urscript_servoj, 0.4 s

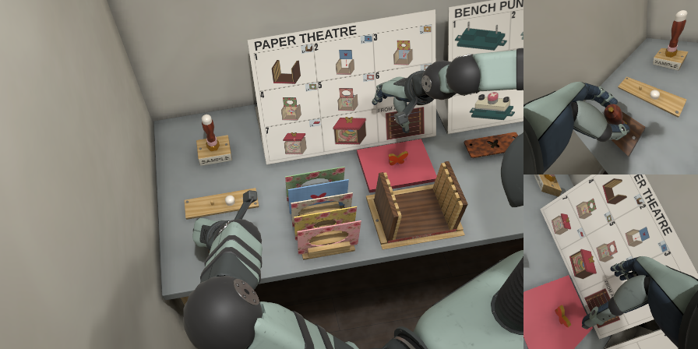R joints 150 28 38 111 46 -5 -14, 529 -181 955, 0 0 -100, 100 0 0, 81, tips 13 -10 103, 18 89 104, 3 90 105, -11 90 102. L joints 154 31 12 124 27 12 35, 516 254 891, 25 -44 -86, -73 -68 13, 37, tips 13 -14 105, 20 -64 106, 6 -64 105, -8 -34 55. Torso joints 606. Base. Camera -28 397 1856, 52 -24 -82, -51 -86 -8
servoj([2.6098, 0.4929, 0.6667, 1.9410, 0.7988, -0.0920, -0.2476]) # right
rq_move(0) # right
set_thumb([0.013, -0.010, 0.103]) # right
set_index([0.018, 0.089, 0.104]) # right
set_middle([0.003, 0.090, 0.105]) # right
set_ring([-0.011, 0.090, 0.102]) # right
servoj([2.6919, 0.5457, 0.2141, 2.1625, 0.4750, 0.2008, 0.6036]) # left
rq_move(138) # left
set_thumb([0.013, -0.014, 0.105]) # left
set_index([0.020, -0.064, 0.106]) # left
set_middle([0.006, -0.064, 0.105]) # left
set_ring([-0.008, -0.034, 0.055]) # left
set_torso([0.606])
set_base([0.000, 0.000, 0.0000])

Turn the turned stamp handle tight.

servoj([2.6098, 0.4937, 0.6661, 1.9400, 0.7985, -0.0925, -0.2489]) # right
servoj([2.5177, 0.2939, 0.3652, 2.2848, 0.8510, 0.5720, 1.6329]) # left
rq_move(137) # left
set_thumb([0.013, -0.015, 0.105]) # left
set_index([0.020, -0.065, 0.106]) # left
set_ring([-0.008, -0.034, 0.056]) # left
set_base([0.000, 0.000, 0.0001])
